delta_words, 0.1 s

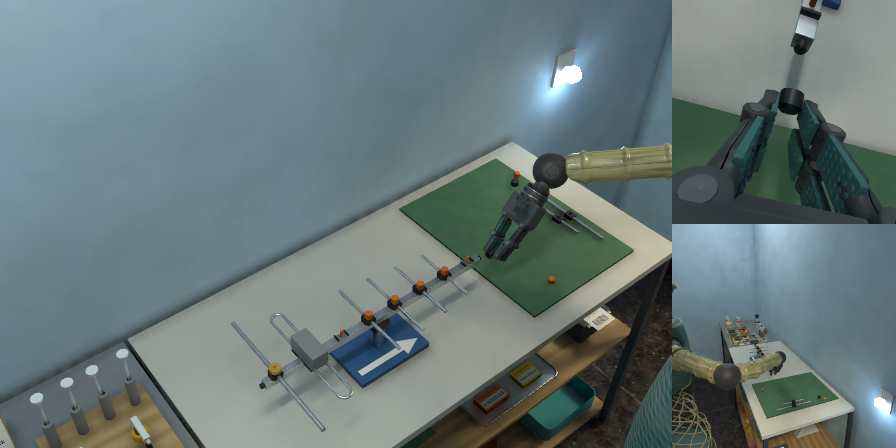R 391 1338 1400, -51 77 -39, -60 0 80, 21. Base. Camera 2231, 0 67 75, 100 0 0

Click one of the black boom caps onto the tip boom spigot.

R left 10 up 9 near 11 tipaway 0 close 20
